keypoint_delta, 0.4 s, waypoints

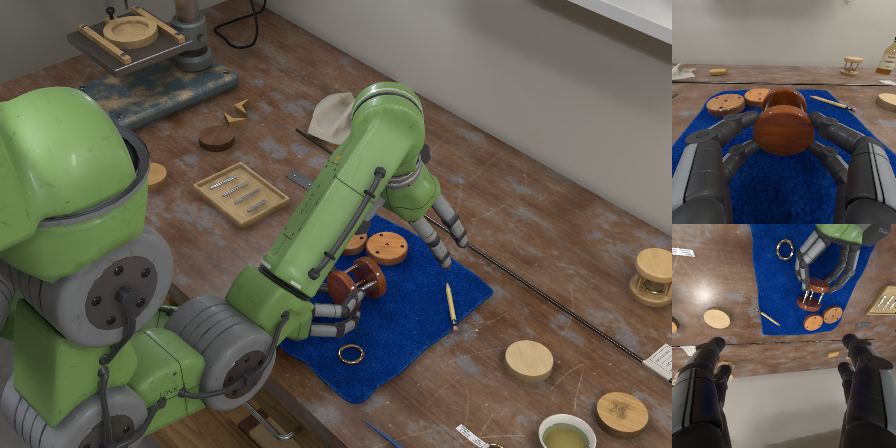R 97 789 949, 16 89 42, -76 -16 63, 126, tips 18 -74 147, 18 74 147, -18 74 147, -18 -74 147. L 6 999 1027, 75 24 61, 63 0 -78, 53, tips 19 34 146, 18 -35 146, -18 -36 146, -18 35 146. Camera 1040, 0 64 77, 100 0 0

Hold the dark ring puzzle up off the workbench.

R500500500m500500500r500500500 L496478502494489509514497486t499467488i500548479m500548479r500453480
